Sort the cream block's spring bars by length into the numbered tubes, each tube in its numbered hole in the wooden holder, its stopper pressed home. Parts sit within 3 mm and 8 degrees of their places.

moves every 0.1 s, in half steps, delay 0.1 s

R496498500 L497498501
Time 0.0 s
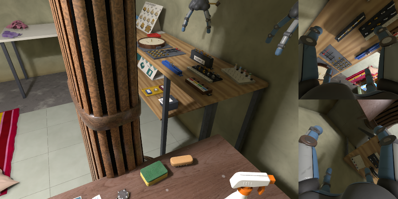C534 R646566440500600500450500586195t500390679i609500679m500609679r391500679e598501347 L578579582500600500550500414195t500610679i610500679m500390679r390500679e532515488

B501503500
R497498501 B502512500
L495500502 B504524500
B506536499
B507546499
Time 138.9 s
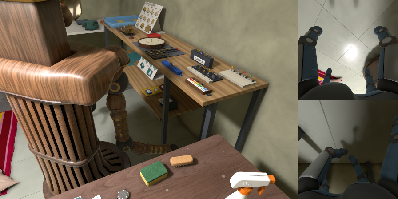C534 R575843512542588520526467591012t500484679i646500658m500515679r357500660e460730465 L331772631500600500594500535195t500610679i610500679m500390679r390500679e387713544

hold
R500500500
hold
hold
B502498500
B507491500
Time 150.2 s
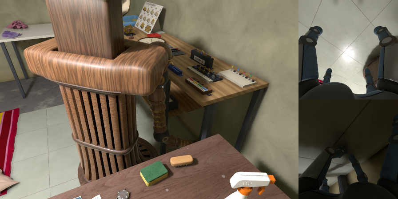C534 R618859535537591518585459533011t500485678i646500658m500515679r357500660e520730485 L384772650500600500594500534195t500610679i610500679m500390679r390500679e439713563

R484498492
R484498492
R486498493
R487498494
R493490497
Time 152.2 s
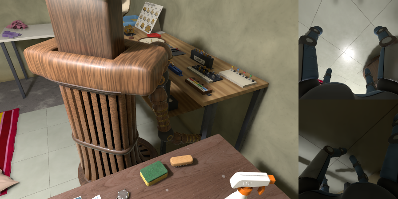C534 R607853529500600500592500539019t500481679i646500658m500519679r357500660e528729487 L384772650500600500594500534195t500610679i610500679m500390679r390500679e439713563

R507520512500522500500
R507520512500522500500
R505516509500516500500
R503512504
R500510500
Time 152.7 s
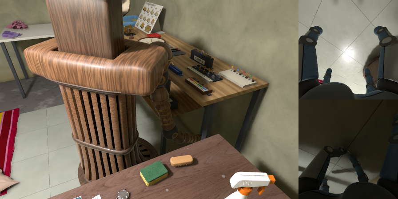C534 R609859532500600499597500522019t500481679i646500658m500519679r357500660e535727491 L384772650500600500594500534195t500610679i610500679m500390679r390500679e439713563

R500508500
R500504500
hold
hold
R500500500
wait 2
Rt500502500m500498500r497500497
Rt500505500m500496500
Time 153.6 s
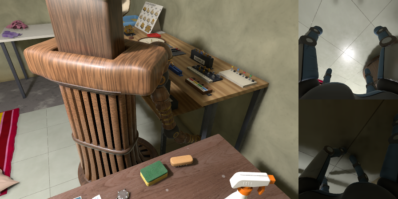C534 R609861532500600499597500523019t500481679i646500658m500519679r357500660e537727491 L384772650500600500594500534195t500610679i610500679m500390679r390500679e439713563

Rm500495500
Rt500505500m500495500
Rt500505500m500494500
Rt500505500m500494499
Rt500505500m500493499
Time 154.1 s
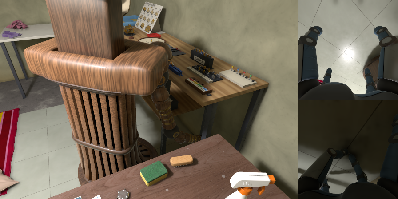C534 R609860533500600500597500523008t500488679i646500658m500515680r358500661e537727491 L384772650500600500594500534195t500610679i610500679m500390679r390500679e439713563

Rt500502498i499500501m500494496r497500497
Rt500506496i493500506m500489494r501500501
Rt500505497r505500504
Ri492500506r506500505
Ri492500506r506500505
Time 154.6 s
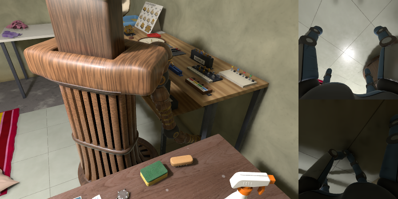C534 R609861532500600499597500523000t500492677i640500663m500508677r361500664e537727491 L384772650500600500594500534195t500610679i610500679m500390679r390500679e439713563

Rt500502501i507500494m500498501r492500493
hold
Rt500499500m501500500
Rt500504498i501500500m500494497r499500499
Rt500506497i493500506m500492496r506500505
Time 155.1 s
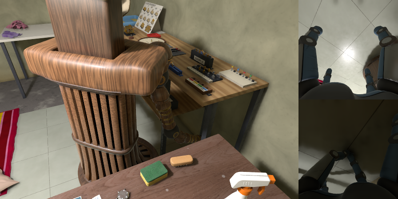C534 R609861532500600500597500523000t500492679i645500658m500509679r355500658e537727491 L384772650500600500594500534195t500610679i610500679m500390679r390500679e439713563

Rr508500506
Ri492500506m500492496r508500506
Ri492500506r508500506
Ri492500506r508500505
Ri492500505r508500505
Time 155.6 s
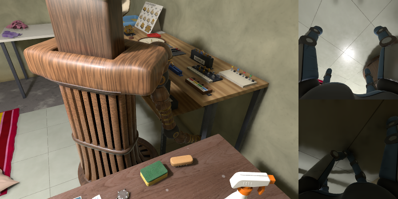C534 R609861532500600499597500523000t500493679i634500667m500508679r366500667e537727491 L384772650500600500594500534195t500610679i610500679m500390679r390500679e439713563

R500490500i493500504r508500505
R498476499i495500503r508500504
R496458498i494500503r507500504
R495448496
R498452495i496500502
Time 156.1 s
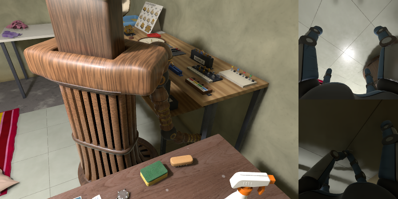C534 R608854532500600500597500523000t500493679i624500673m500508679r378500674e533728490 L384772650500600500594500534195t500610679i610500679m500390679r390500679e439713563

R498464495
R497480496
R498492499
Rt500504498i502500499m500495497r497500499
Rt500503498i506500497m500496497r494500497
Rt500502499i506500496m500497498r494500496
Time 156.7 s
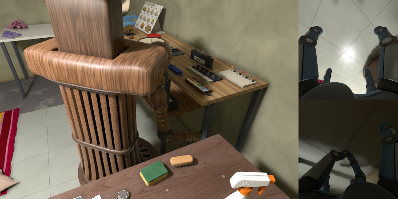C534 R608848531500600500597500523000t500493679i622500674m500508679r378500674e527729488 L384772650500600500594500534195t500610679i610500679m500390679r390500679e439713563

Rt500488505i507500496m500511504r493500496
Rt500456511i511500493m500546511r489500493
Rt500420506i515500489m500577507r486500490
Rt500419496i515500489m500585497r486500489
Rt500449492m500558491
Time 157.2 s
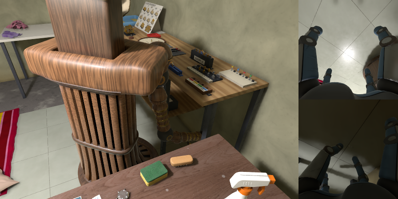C534 R608848531500600499597500523081t500448690i636500666m500549689r364500666e527729488 L384772650500600500594500534195t500610679i610500679m500390679r390500679e439713563

Rt500474492
Rt500487495m500513494
Rm500506497
hold
hold
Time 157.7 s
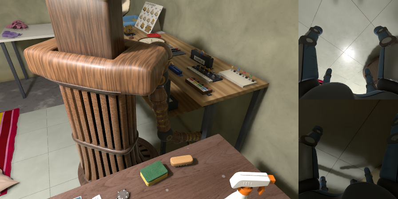C534 R608848531500600499597500523195t500390679i646500658m500608679r355500658e527729488 L384772650500600500594500534195t500610679i610500679m500390679r390500679e439713563

R503506504500486500500t500508500m500497500
R506514507500472500500t500515500m500492500
R507518510500466500500m500488500
R505518509503464499500t500509500m500489500
R505516509503466499500t500505500m500489500
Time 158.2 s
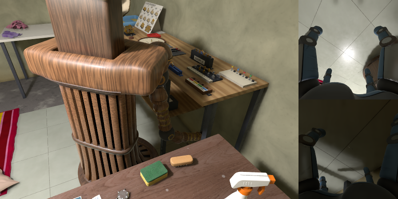C534 R609851533500600499592500539179t500402679i646500658m500601679r355500658e530729489 L384772650500600500594500534195t500610679i610500679m500390679r390500679e439713563

R506514507500470500500t500505500m500489500e526494501
R503508504500482500500t500505500m500489500
Rt500507500m500489500
Rt500507500m500489500
Rt500508500m500489500
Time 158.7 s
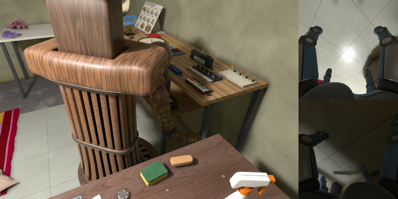C534 R610854534500600500581500558153t500411679i646500658m500584679r355500658e534728489 L384772650500600500594500534195t500610679i610500679m500390679r390500679e439713563

Rt500508500m500489500
Rt500508500m500488500
Rt500508500m500488500
Rt500508500m500488500
Rt500508500m500488500
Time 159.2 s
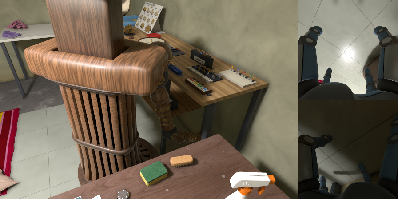C534 R610854534500600500582500558123t500424679i646500658m500566679r355500658e534728489 L384772650500600500594500534195t500610679i610500679m500390679r390500679e439713563

Rt500510500m500488500
Rt500512500m500487500
Rt500512500m500487496
Rt500512500m500487490
Rt500512500m500489488
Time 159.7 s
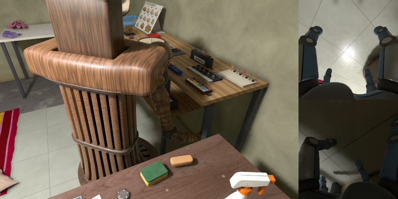C534 R610854534500600500582500558087t500440679i646500658m500547678r355500658e534728489 L384772650500600500594500534195t500610679i610500679m500390679r390500679e439713563

Rt500512497m500488488
Rt500513492m500489493
Rt500511489m500489496
Rt500511488m500493499
Rt500512492
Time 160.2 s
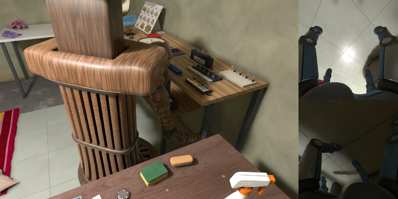C534 R610854534500600500582500558048t500461671i646500658m500529663r355500658e534728489 L384772650500600500594500534195t500610679i610500679m500390679r390500679e439713563

Rm500498500
Rt500506499
Rt500504499
Rt500493501m500497498
Rt500500497i497500503m500491495r504500504
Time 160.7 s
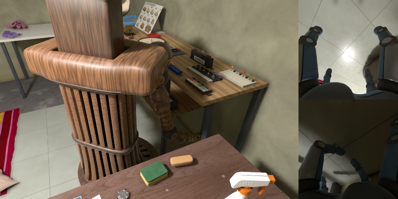C534 R610854534500600500582500558031t500474663i646500658m500524663r355500658e534728489 L384772650500600500594500534195t500610679i610500679m500390679r390500679e439713563

Rt500503499i500500499m500501500r499500499
Rt500506500i501500499m500503502r499500499
Rt500503501i502500498
hold
hold
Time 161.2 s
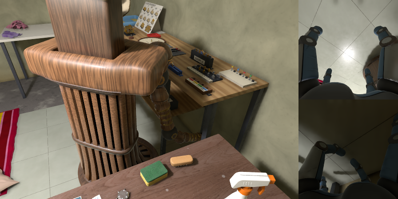C534 R610854534500600500582500558029t500476663i646500657m500524663r354500658e534728489 L384772650500600500594500534195t500610679i610500679m500390679r390500679e439713563

R500510500
R500520500
R498526499
R498526499500498500500
R500524500
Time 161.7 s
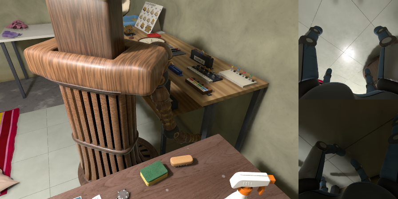C534 R609859534500600500582500558029t500476663i646500657m500524663r354500658e537727490 L384772650500600500594500534195t500610679i610500679m500390679r390500679e439713563

R500520500
R500514500
R500510500
hold
hold
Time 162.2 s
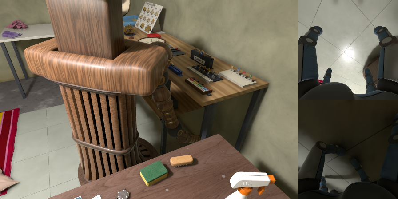C534 R609864534500600500581500558029t500476663i646500657m500524663r354500658e543725493 L384772650500600500594500534195t500610679i610500679m500390679r390500679e439713563

hold
R500500500
R500504500
R500504500
R500502500
hold
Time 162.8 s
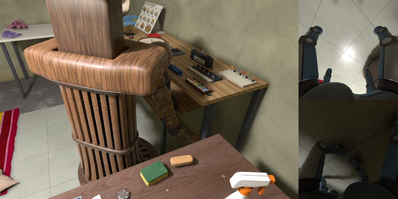C534 R610865534500600500581500558029t500476663i646500657m500524663r354500658e544725494 L384772650500600500594500534195t500610679i610500679m500390679r390500679e439713563

R498500499
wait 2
Rt500505500m500496500
Rt500502499i498500502m500497498r502500502
Rt500502499i493500506m500496498r507500506
Rt500502499i493500506m500496498
Ri492500506r508500506
